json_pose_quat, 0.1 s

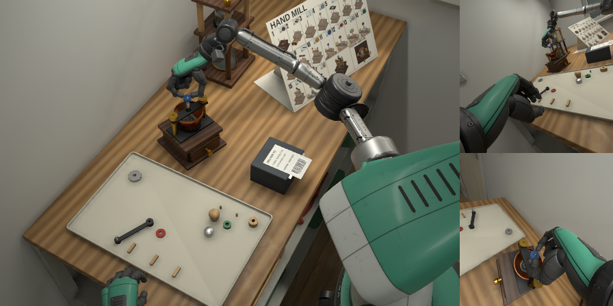R 620 -433 1042, -2 26 -96, 98 21 4, 8, tips 17 30 107, 18 61 109, 6 45 66, -10 42 59, -21 41 54. L 564 85 968, 1 -55 -83, -41 76 -51, 16, tips 15 -32 124, 21 -62 125, 4 -62 125, -13 -63 122, -28 -65 109. Base. Camera 256 473 2004, 16 -61 -78, -97 -25 -1
{"right": {"position": [0.620, -0.433, 1.042], "rotation": [0.093, -0.621, -0.773, -0.097], "gripper": 0.008, "thumb": [0.017, 0.030, 0.107], "index": [0.018, 0.061, 0.109], "middle": [0.006, 0.045, 0.066], "ring": [-0.010, 0.042, 0.059], "little": [-0.021, 0.041, 0.054]}, "left": {"position": [0.564, 0.085, 0.968], "rotation": [0.057, 0.200, -0.936, 0.283], "gripper": 0.016, "thumb": [0.015, -0.032, 0.124], "index": [0.021, -0.062, 0.125], "middle": [0.004, -0.062, 0.125], "ring": [-0.013, -0.063, 0.122], "little": [-0.028, -0.065, 0.109]}, "base": [0.000, 0.000, 0.000]}

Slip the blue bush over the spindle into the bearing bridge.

{"right": {"position": [0.621, -0.433, 1.023], "gripper": 0.005, "thumb": [0.017, 0.031, 0.105], "index": [0.019, 0.057, 0.107], "ring": [-0.010, 0.041, 0.059]}, "left": {"thumb": [0.015, -0.031, 0.124], "middle": [0.004, -0.063, 0.125], "little": [-0.028, -0.064, 0.109]}}
